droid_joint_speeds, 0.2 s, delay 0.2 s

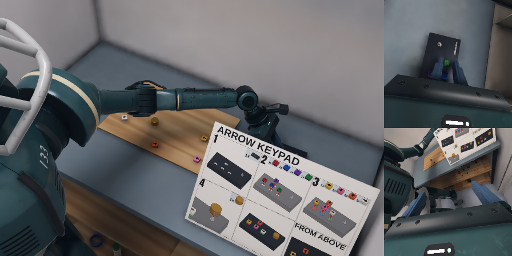R joints 38 72 -16 119 -47 81 -25, 344 -204 1179, -6 83 -55, 92 -17 -35, 110. L joints 16 51 2 61 71 -57 139, 518 579 853, 61 -10 -79, -18 -98 -1, 23. Torso joints 452. Base. Camera 491 -307 1852, -19 65 -73, 95 30 2

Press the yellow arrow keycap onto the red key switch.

[0.00, 0.00, 0.00, -0.01, 0.00, 0.00, 0.00, 0.00, -1.24, 0.02, 0.91, 0.66, 0.29, 0.08, -0.06, 0.79, 0.000, 0.000, 0.000, 0.00]
